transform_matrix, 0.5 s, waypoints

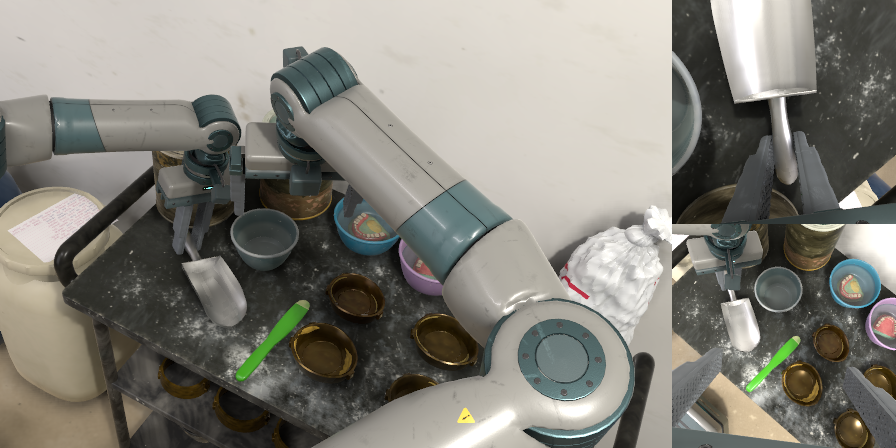R 651 -142 314, 32 20 -93, 53 -85 0, 128. L 741 101 21, -12 15 -98, -84 51 18, 21. Camera 39 -443 961, 66 26 -70, 46 -88 10
right matrix: 0.785 0.532 0.318 0.651 0.491 -0.847 0.203 -0.142 0.377 -0.003 -0.926 0.314; gripper: 0.128
left matrix: -0.529 -0.841 -0.115 0.741 -0.846 0.512 0.148 0.101 -0.065 0.176 -0.982 0.021; gripper: 0.021

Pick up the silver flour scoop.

right matrix: 0.785 0.532 0.318 0.651 0.492 -0.847 0.202 -0.142 0.377 -0.002 -0.926 0.314
left matrix: -0.330 -0.933 -0.141 0.700 -0.942 0.315 0.119 0.115 -0.067 0.172 -0.983 0.033; gripper: 0.000
